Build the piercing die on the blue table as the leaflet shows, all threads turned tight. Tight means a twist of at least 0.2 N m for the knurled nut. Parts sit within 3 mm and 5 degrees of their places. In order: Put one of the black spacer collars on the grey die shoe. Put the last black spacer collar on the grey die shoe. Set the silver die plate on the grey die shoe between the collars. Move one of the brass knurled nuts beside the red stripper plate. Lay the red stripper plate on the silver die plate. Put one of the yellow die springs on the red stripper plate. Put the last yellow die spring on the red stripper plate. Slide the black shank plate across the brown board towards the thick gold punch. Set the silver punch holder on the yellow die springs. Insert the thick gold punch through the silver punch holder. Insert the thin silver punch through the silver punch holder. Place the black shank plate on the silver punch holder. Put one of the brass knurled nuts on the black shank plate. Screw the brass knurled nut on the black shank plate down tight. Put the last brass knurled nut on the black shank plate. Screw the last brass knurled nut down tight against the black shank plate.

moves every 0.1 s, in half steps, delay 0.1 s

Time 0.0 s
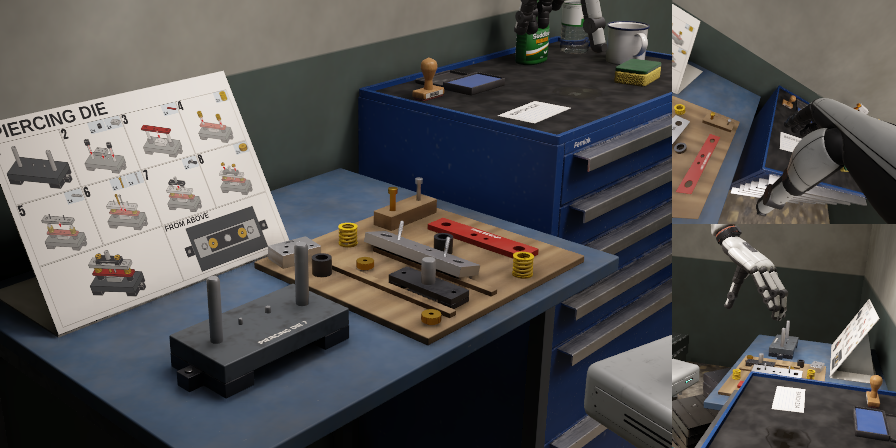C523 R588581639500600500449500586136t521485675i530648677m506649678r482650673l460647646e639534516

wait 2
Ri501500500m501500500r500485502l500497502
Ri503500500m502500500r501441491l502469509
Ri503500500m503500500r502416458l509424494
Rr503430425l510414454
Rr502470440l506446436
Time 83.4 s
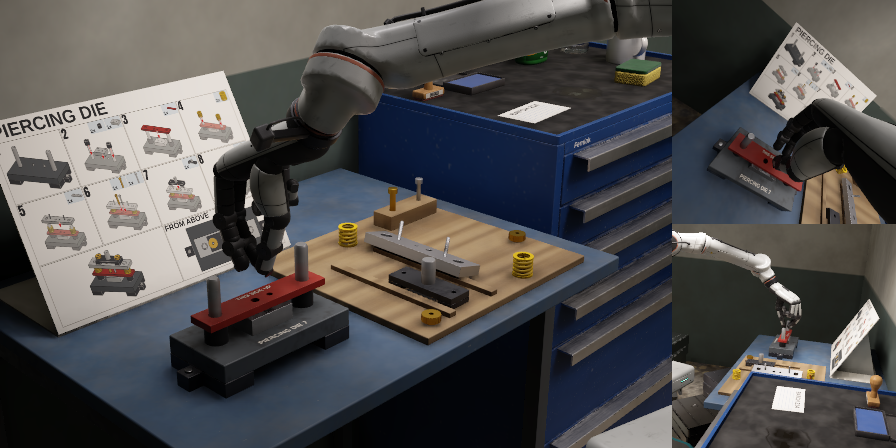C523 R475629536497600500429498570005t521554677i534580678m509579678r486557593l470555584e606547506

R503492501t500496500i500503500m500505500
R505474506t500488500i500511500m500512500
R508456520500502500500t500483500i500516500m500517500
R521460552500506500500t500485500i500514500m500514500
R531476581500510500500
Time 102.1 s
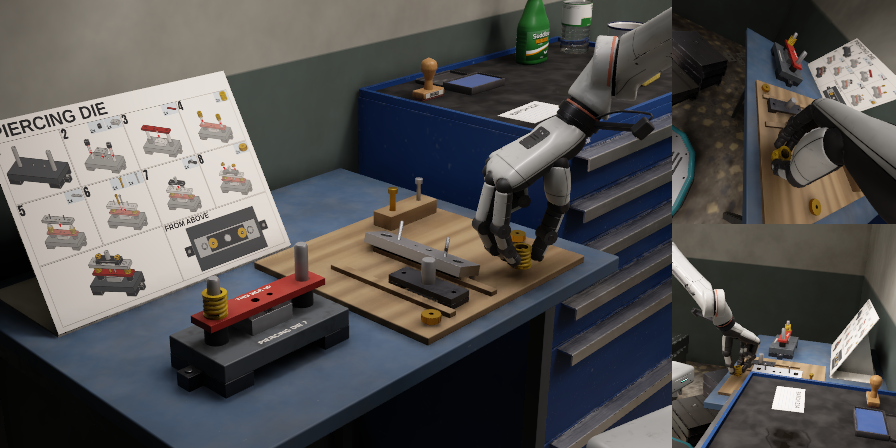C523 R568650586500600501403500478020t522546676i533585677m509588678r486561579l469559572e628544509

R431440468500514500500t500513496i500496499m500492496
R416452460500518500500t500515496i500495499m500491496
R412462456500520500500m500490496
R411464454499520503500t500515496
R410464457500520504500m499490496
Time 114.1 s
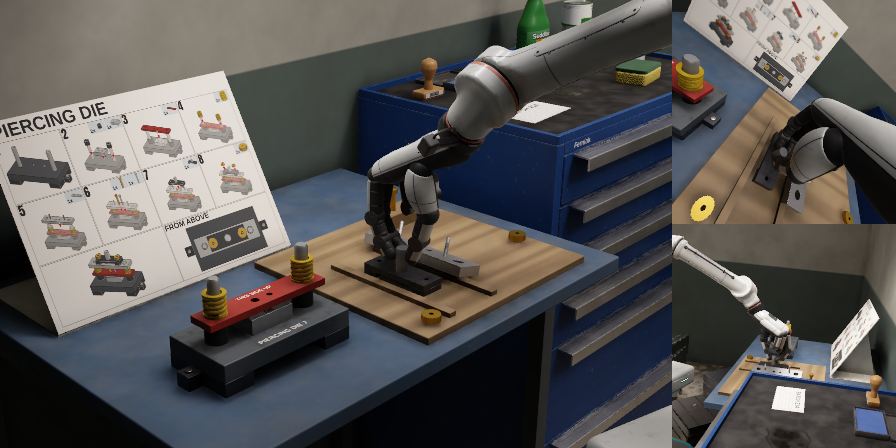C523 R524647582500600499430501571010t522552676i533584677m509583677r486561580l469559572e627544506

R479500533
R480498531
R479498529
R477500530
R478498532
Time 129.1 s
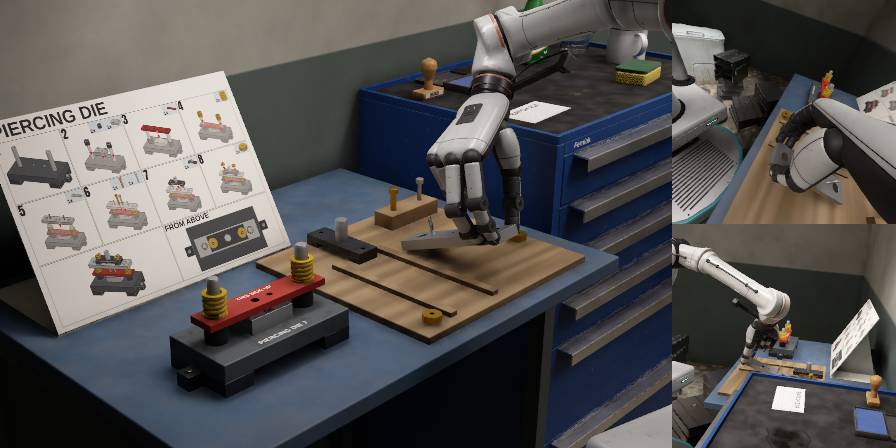C523 R560641585523594476429500430041t521535677i534598678m509599678r486561580l469560572e611554541

R506494461500518500500
R489494465500526500500
R475494470498530501500
R466496475498532501500
R464494478500534500500
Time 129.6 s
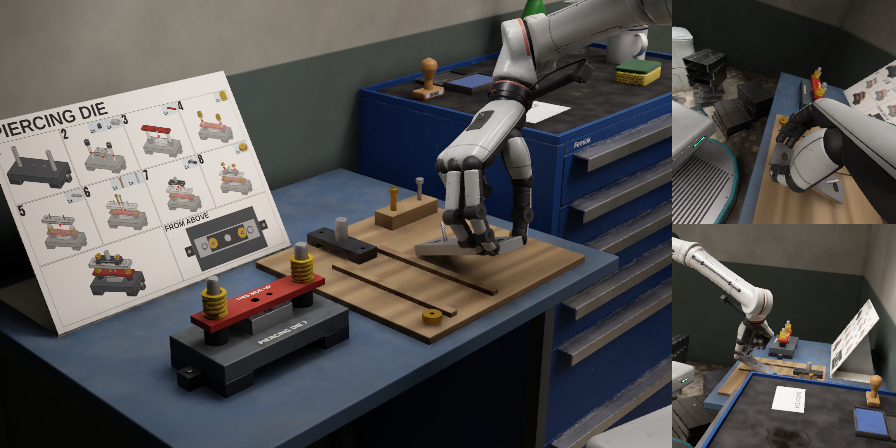C523 R557640575518594471415500447041t520535677i534598678m509599678r486561580l469560572e616549530

R461494482501534502500
R460494485501534502500
R460496487501534502500
R458494488501534502500
R457494491501536502500
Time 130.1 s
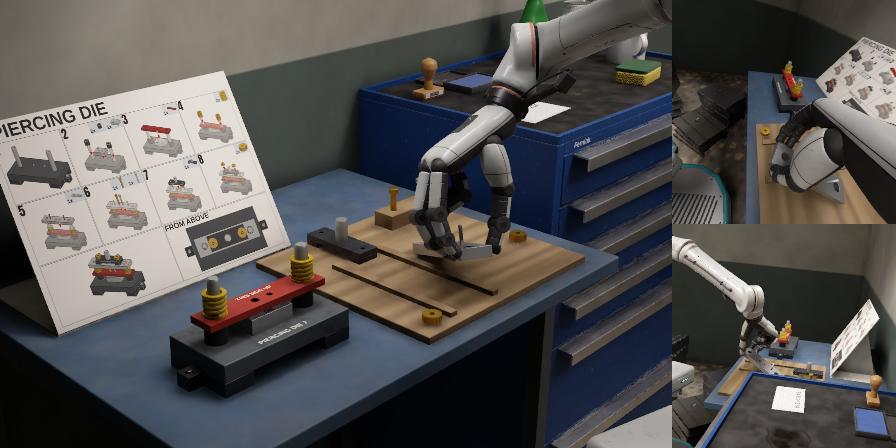C523 R546641571509594466403500476041t520535677i534598678m509599678r486561580l469560572e620546522

R457494495503536501500
R459494499503534501500
R458494502502534504500
R457494504502534504500
R457496509503536501500
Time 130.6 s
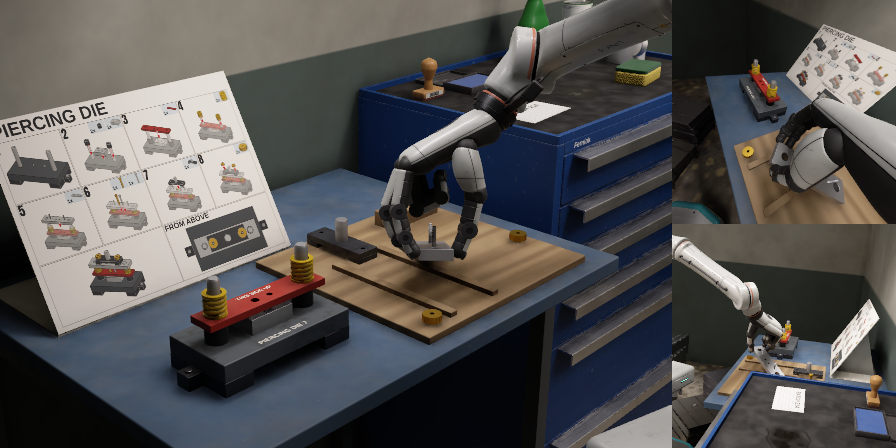C523 R533640569497594465400500509041t520535677i534598678m509599678r486561580l469560572e623545515

R456494511503536501500t505536489i497481495
R457494513503534501500
R458494515503534501500
R462494518503536501500
R464494521503536501500
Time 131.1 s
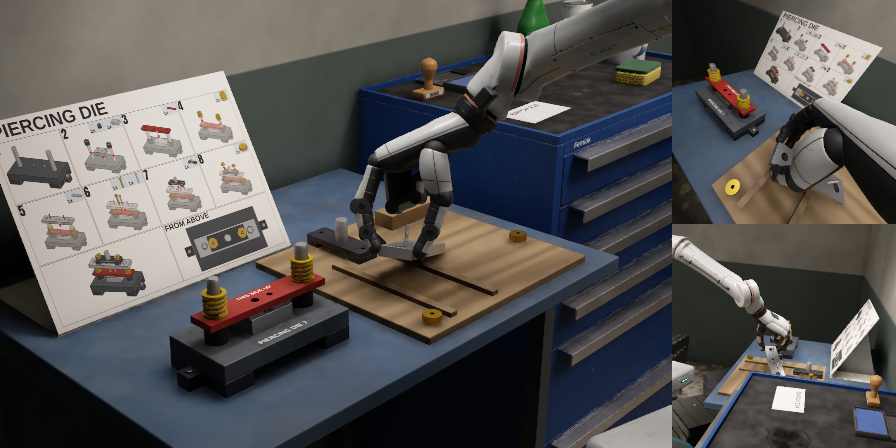C523 R522641572488594468407501537042t521535677i533598678m509598678r486561580l469560572e624544511

R464494526503534501500
R465494527503534501500
R466494529503536501500
R468494530502534499500
R471494531502534499500
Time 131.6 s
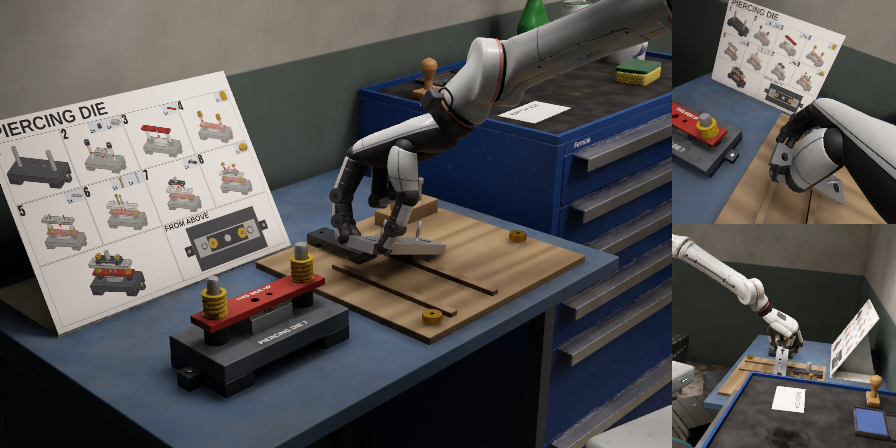C523 R510641580477594474427501568042t521535677i533598678m509598678r486561580l469560572e623544511

R473494534503534501500
R476494535503534501500
R476494537500534500500
R480492540500534500500
R482494539502534499500
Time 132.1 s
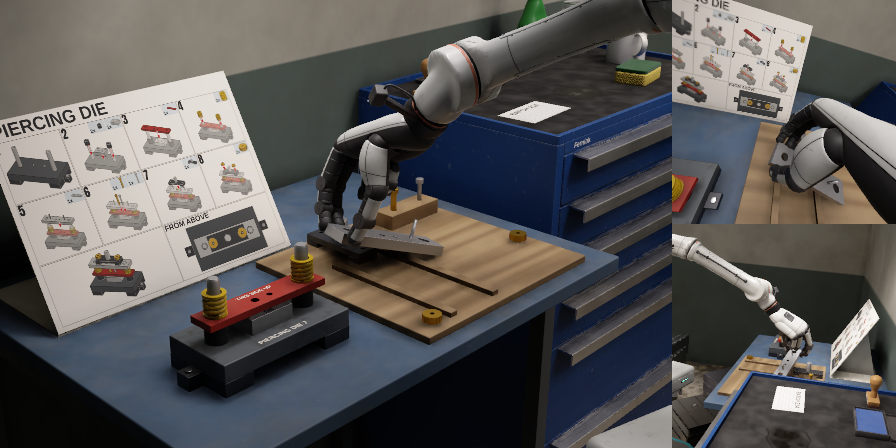C523 R502641590470594483452501588042t521535677i533598678m509598678r486561580l469560572e618545514

R484494538503534501500
R485494535503530501500
R489494526502522499500
R492492515500514500500
R497494508500508500500
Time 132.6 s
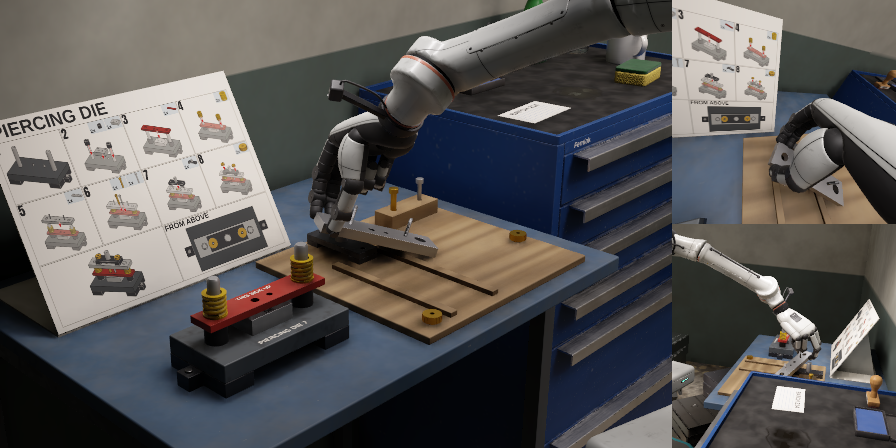C523 R497640599467594492476500597042t521535677i533598678m509598678r486561580l469560572e611547517

R502494504
hold
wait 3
R506492499
hold
hold
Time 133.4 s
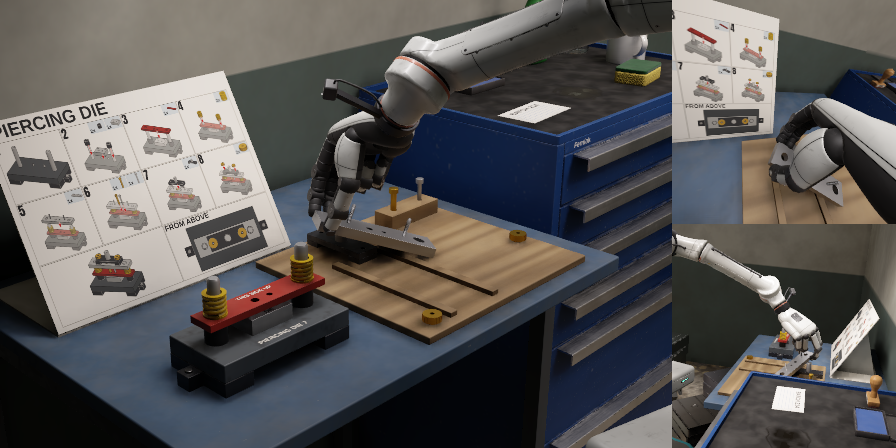C523 R497640600467594493479500598042t522535677i533598678m509598678r486561580l469560572e610547518

hold
R503498501501500497500
R500500500
R496506497501500493500
R494510497502500487500
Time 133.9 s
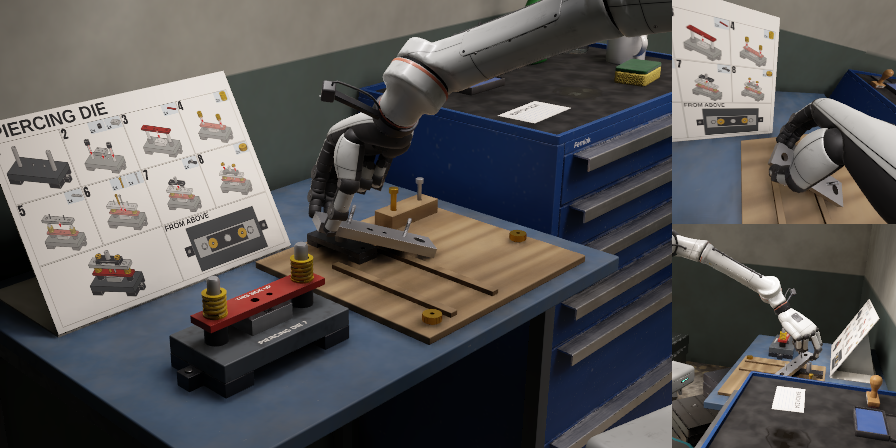C523 R497641600468595493479500598042t522535677i533598678m509598678r486561580l469560572e610547518

R492514497503498485500
R490512498502498483500
R490514498503500480500
R490514498505500479500
R492514497504500478500
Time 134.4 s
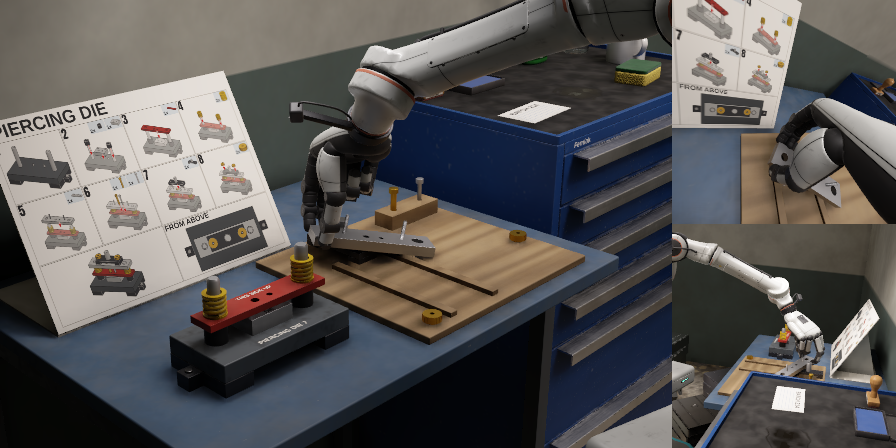C523 R494646600485599497479500598041t522535677i533598678m509598678r486561580l469560572e602550521

R492514497505500479500
R495510498503500485500
R496508497502498490500
R500504500502498495500
hold
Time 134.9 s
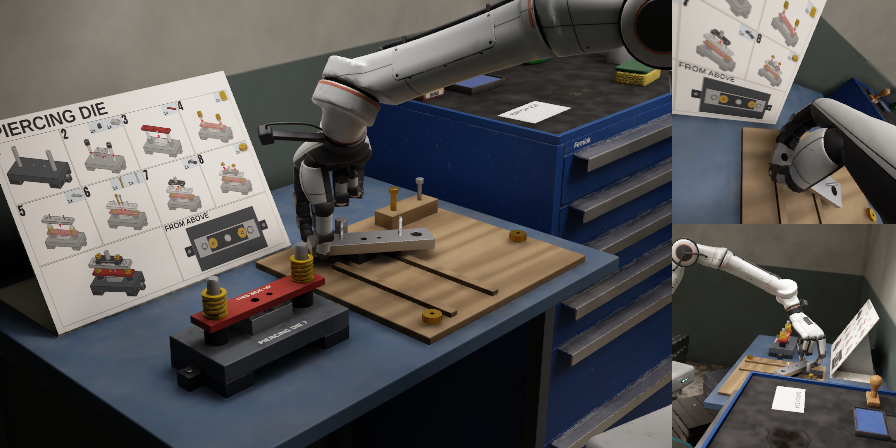C523 R493650600499600499479500598041t522535677i533598678m509598678r486561580l469560572e593554523

Rt502536489
hold
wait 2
R502498499
hold
hold
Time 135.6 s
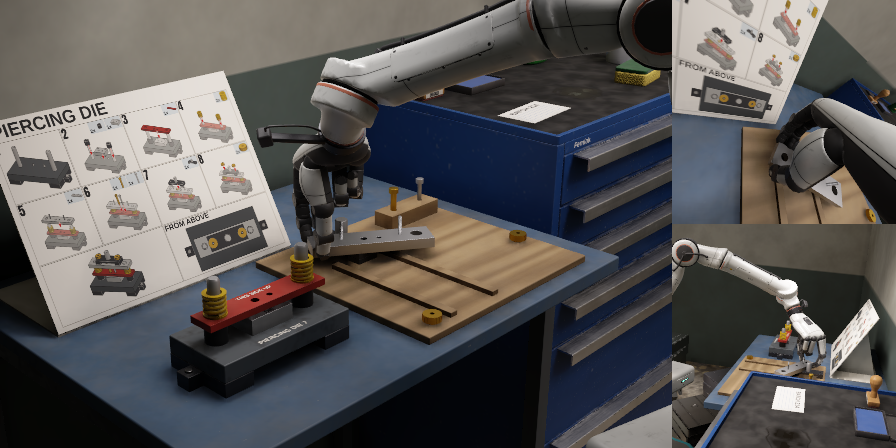C523 R493650600500600500478500598041t522535677i533598678m509598677r486561580l469560572e593554523

hold
R501498497
R502498495
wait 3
Rt501519496i499490498m500491497
Rt499500500i500499500m500499500
Rt500499500i500501500m500501500
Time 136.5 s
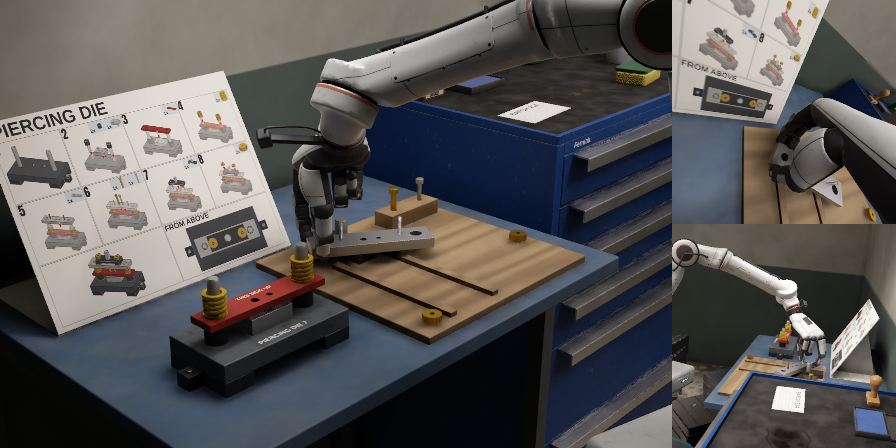C523 R493650599500600500478500598042t521535677i533598678m509598677r486561580l469560572e593554523

Rt500499500i500502500m500502500
Rt501499500i500503500m500502500
Rt500499500i500503500m500503500
Rt500495499i500505500m500505500r500499502l501498504
R502498499t500497499i500502500m500504500r500497509l500498504
Rm500501500r500499507l501497508
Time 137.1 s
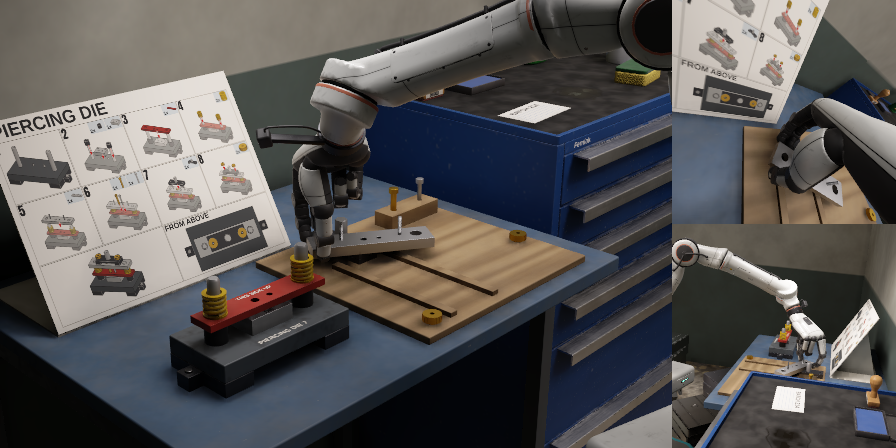C523 R493650599500600500478500598051t521530677i533603678m509603678r486561580l469559573e593554523

Rr500499504l500499505
R504492498t500501500i501500500r500500503l500500504
R504482498l500500502
R502470499r500500503l501500502
R502460499r500500503l501500502
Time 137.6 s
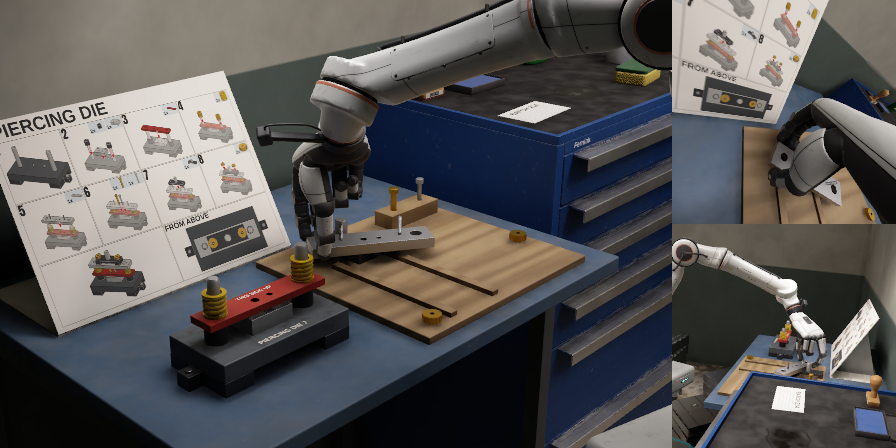C523 R493649599500600500478500598053t521529676i534604678m509604678r486558589l469557581e593554523

R503466501l501500502
R503484501r500499502
R502496499r500499502l500499501
R502498499l500499501
hold
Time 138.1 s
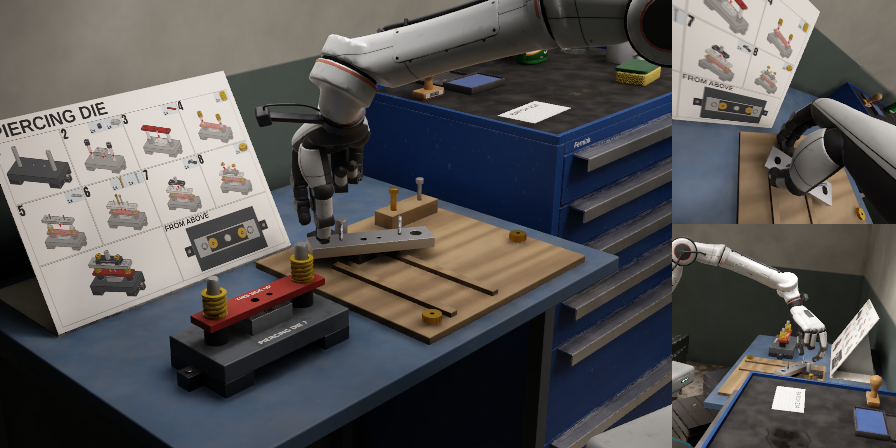C523 R493643599500600500478500598053t521529676i534604678m509604678r486558593l470556584e594553522

R507488501t500499500i500501500m500501500
R512470501503500501500
R530460502513502502500
R558464503523502506500
R578480507529502508500
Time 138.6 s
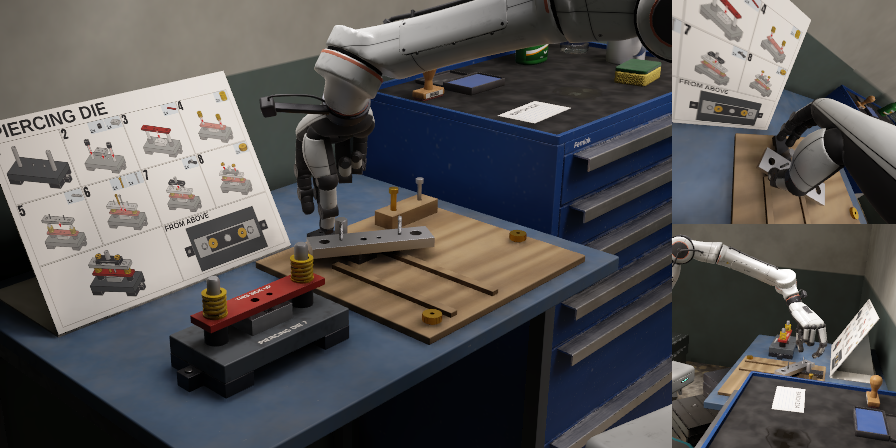C523 R495638600500600504479496598055t521529676i534605678m509605678r486557593l469556584e598551520

R583500508530502505500
R565522504524502503500
R537536501514500502500
R514530502
R505516502
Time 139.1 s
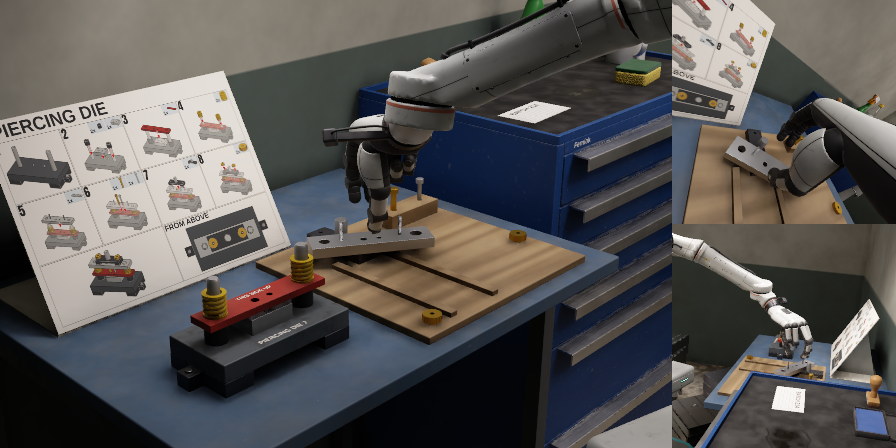C523 R512639602494596527481473594055t521529676i534605678m509605678r486557593l469556584e613546513

hold
R502498499
hold
R502506499
R500518500501500502500
R501530502
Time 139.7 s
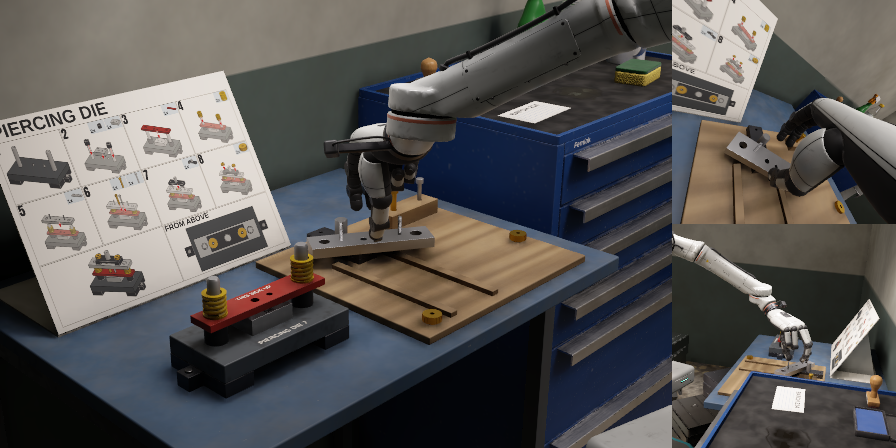C523 R513642603495596527481473594055t521529676i534605678m509605678r486557593l469556584e612546513

R503534501
R502534499
R502530499
R502520499
hold
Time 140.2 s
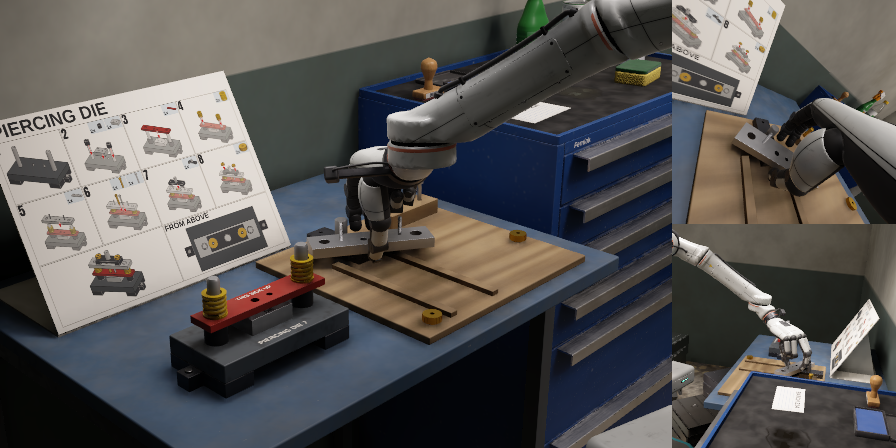C523 R512650603494596527481472594055t521529676i534605678m509605678r486557593l469556584e608547515

hold
R503500501
hold
R502498499
Rt500499501
hold
R503498501
Rt501499500
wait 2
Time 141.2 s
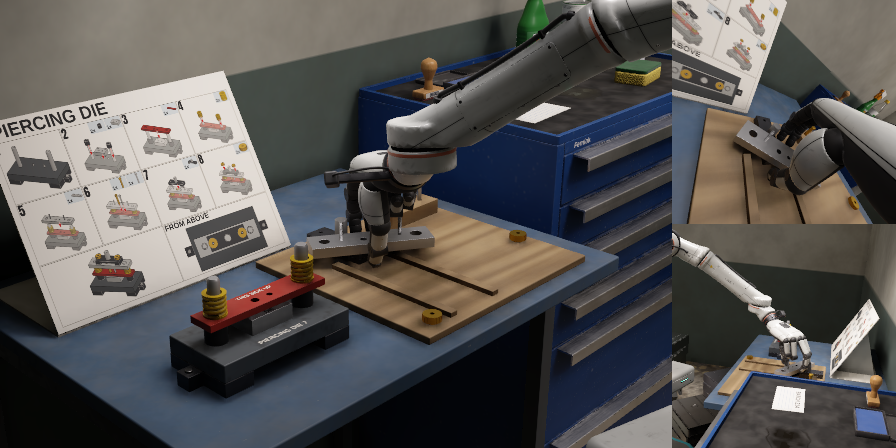C523 R512652603494596527481473594055t521528677i534605678m509605678r486557593l469556584e607547515

hold
R502500499
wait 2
R503500501t500504500i500495500m500496500
Rt500505500i500494500m500495500
Ri500494500m500495500
Rt500504500i500499500m500495500
Rt500508499i499495499m500496499r500500499
Rt501520495i498489497m500491497r500500496l501501497
Rt503532491i498483496m499486495l501501496
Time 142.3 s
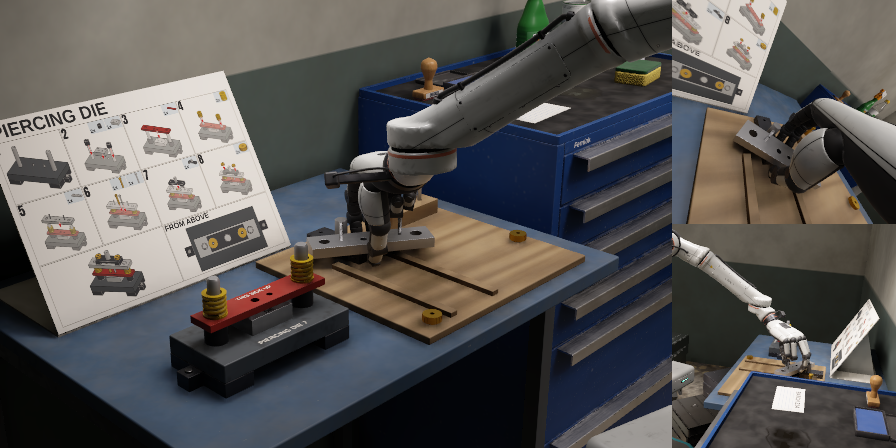C523 R512652603494596527481473594045t521533677i534599678m509600678r486557593l469556584e607547515

R502498499t503532491i498483496m499485495r500500496
Rt503533490i498482495m499484494r500500496l501501497
Rr500500496l501501497
Rr500501496l501501497
Ri498482496r500501496l500501497
hold
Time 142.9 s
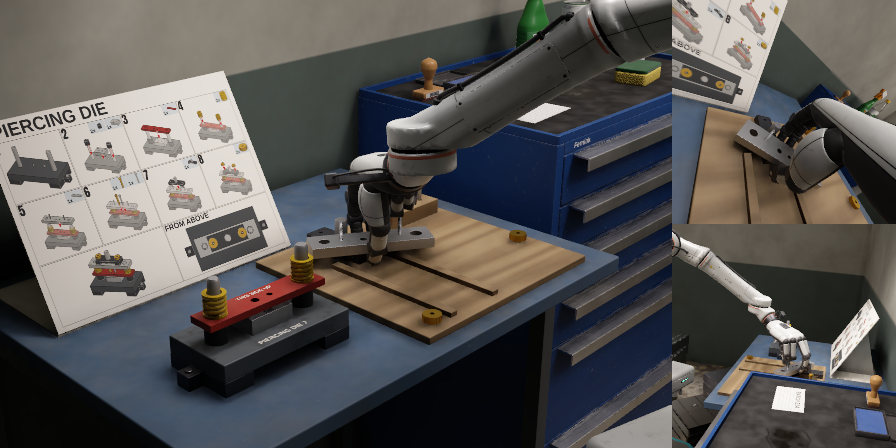C523 R512653603494596527481473594042t521535676i533598678m508599677r486558586l470558578e607548515

Rr499501496l500501497
hold
R502494499r499501497l500501497
hold
Rr500502499
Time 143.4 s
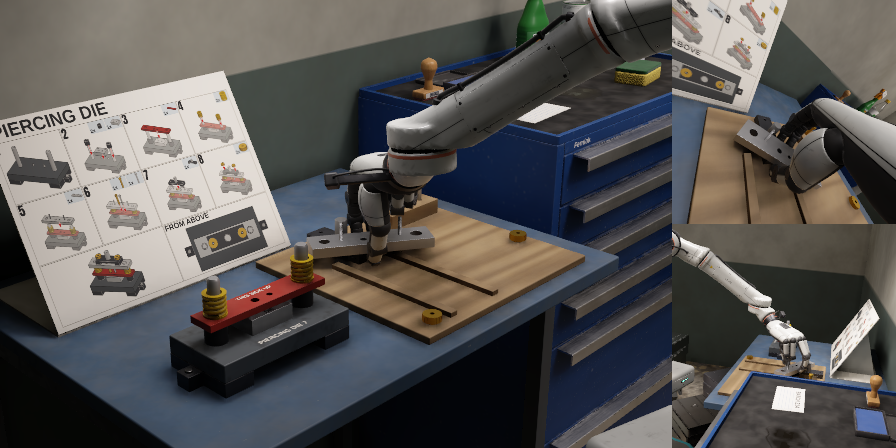C523 R512653603494596527481473594042t521535676i533598678m508599677r486559580l469560573e607548515

hold
hold
R502490499
R502486499
R502482499
R502480499
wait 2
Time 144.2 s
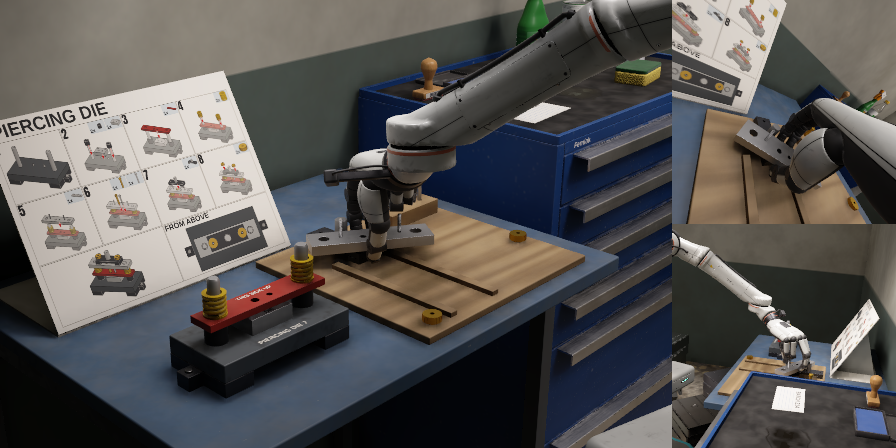C523 R512652603494596527481473594043t521534676i533598678m508599677r486560580l469560572e608547515

R504486498
hold
hold
R502480499
R502468499
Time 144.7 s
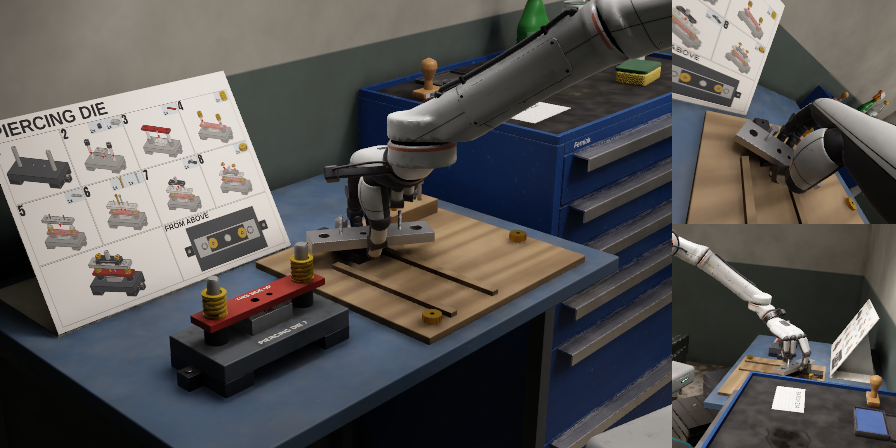C523 R512650603494596527481472594043t522534676i533598678m508599677r486560580l469560572e608547515

R504452498
R504444498
R500430496500498500500
R497424490
R490422476500494500500
